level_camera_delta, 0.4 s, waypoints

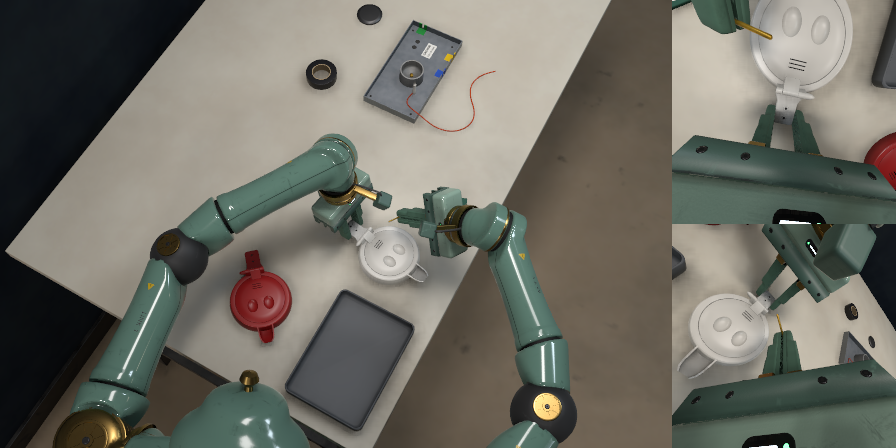R 88 1254 598, -66 61 43, -15 -67 73, 1. L -10 1309 605, 15 98 -11, -62 1 -78, 25. Camera 1331, -3 91 42, 100 3 0

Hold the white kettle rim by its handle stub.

R499520524513485471499 L506507498500509500475
